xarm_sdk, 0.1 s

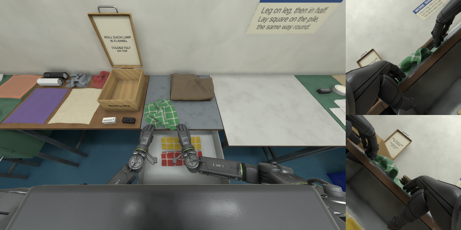R 413 -37 761, 65 15 -74, 73 16 67, 75, tips 12 -4 105, 17 83 106, 4 84 105, -11 83 102, -23 83 88. L 417 117 769, 70 -14 -71, -69 15 -71, 50, tips 13 -8 104, 18 -71 106, 4 -71 105, -10 -70 102, -23 -72 92. Base. Head 0 56. Camera 122 0 1388, 56 0 -83, 0 -100 0
right.set_servo_cartesian([413.3, -37.0, 761.3, 138.1, 0.0, 102.7])
right.set_gripper_position(792)
right.move_thumb(12.3, -4.2, 104.5)
right.move_index(17.1, 83.5, 105.5)
right.move_middle(3.9, 83.7, 105.2)
right.move_ring(-10.6, 83.2, 101.9)
right.move_little(-23.4, 83.0, 88.5)
left.set_servo_cartesian([417.0, 117.1, 768.5, -134.8, 0.4, -101.6])
left.set_gripper_position(528)
left.move_thumb(12.6, -8.2, 103.9)
left.move_index(18.2, -71.0, 105.9)
left.move_middle(3.6, -70.9, 105.3)
left.move_ring(-10.3, -70.1, 102.4)
left.move_little(-23.3, -71.6, 92.2)
base.move(0.0, 0.0, 0.0)
head.move(-0.1, 56.0)

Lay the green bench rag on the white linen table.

right.set_servo_cartesian([400.0, -47.2, 760.9, 138.1, 0.0, 101.7])
right.set_gripper_position(767)
right.move_thumb(12.4, -4.1, 104.5)
right.move_index(16.9, 81.8, 105.9)
right.move_middle(2.9, 80.8, 105.3)
right.move_ring(-10.5, 83.4, 101.9)
right.move_little(-23.0, 82.5, 88.8)
left.set_servo_cartesian([410.5, 123.2, 767.0, -135.4, 0.3, -100.9])
left.set_gripper_position(493)
left.move_thumb(12.0, -7.9, 103.9)
left.move_index(17.4, -68.0, 105.8)
left.move_middle(2.6, -66.9, 105.3)
left.move_ring(-10.7, -70.0, 102.2)
left.move_little(-23.5, -71.0, 91.8)
base.move(0.0, -0.1, 0.0)
head.move(-0.3, 56.0)
